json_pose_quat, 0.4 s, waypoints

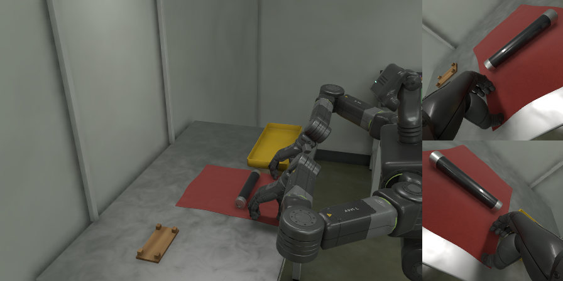R 431 -115 15, 0 0 -100, 100 -2 0, 52, tips 15 13 124, 21 80 126, 4 80 125, -12 81 122, -28 83 109. L 436 130 15, 0 0 -100, -100 2 0, 52, tips 15 -13 124, 21 -80 126, 4 -80 125, -13 -81 122, -27 -83 109. Base. Camera 215 1193 793, 32 -84 -43, -94 -34 -4
{"right": {"position": [0.431, -0.115, 0.015], "rotation": [0.002, -0.713, -0.701, 0.001], "gripper": 0.052, "thumb": [0.015, 0.013, 0.124], "index": [0.021, 0.080, 0.126], "middle": [0.004, 0.080, 0.125], "ring": [-0.012, 0.081, 0.122], "little": [-0.028, 0.083, 0.109]}, "left": {"position": [0.436, 0.130, 0.015], "rotation": [0.002, -0.699, 0.715, -0.001], "gripper": 0.052, "thumb": [0.015, -0.013, 0.124], "index": [0.021, -0.080, 0.126], "middle": [0.004, -0.080, 0.125], "ring": [-0.013, -0.081, 0.122], "little": [-0.027, -0.083, 0.109]}, "base": [0.000, 0.000, 0.000]}

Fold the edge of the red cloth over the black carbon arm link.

{"right": {"position": [0.432, -0.116, 0.013], "rotation": [0.000, -0.713, -0.701, 0.000], "gripper": 0.040, "thumb": [0.015, 0.019, 0.124], "index": [0.021, 0.073, 0.126], "middle": [0.004, 0.073, 0.125], "ring": [-0.012, 0.074, 0.122], "little": [-0.028, 0.075, 0.109]}, "left": {"position": [0.437, 0.130, 0.012], "rotation": [0.001, -0.699, 0.715, 0.002], "gripper": 0.031, "thumb": [0.016, -0.018, 0.124], "index": [0.021, -0.073, 0.126], "middle": [0.004, -0.073, 0.125], "ring": [-0.013, -0.073, 0.122], "little": [-0.027, -0.075, 0.109]}}
